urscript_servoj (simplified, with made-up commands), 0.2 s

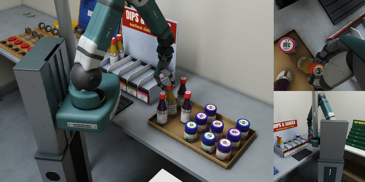R joints -49 25 121 33 -111, 352 279 167, 56 -21 -80, -75 28 -60, 27, tips 16 25 124, 24 66 125, 6 69 125. Torso joints 742. Base. Camera 390 -868 963, -14 80 -58, 99 15 -3
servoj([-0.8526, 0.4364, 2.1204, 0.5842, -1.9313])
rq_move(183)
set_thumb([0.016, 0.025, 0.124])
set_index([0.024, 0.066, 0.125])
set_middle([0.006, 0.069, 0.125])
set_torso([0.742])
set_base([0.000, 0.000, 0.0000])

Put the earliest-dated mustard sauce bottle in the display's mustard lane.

servoj([-0.8671, 0.4179, 2.1268, 0.5962, -1.9256])
rq_move(230)
set_thumb([0.016, 0.039, 0.121])
set_index([0.023, 0.056, 0.123])
set_middle([0.006, 0.061, 0.123])
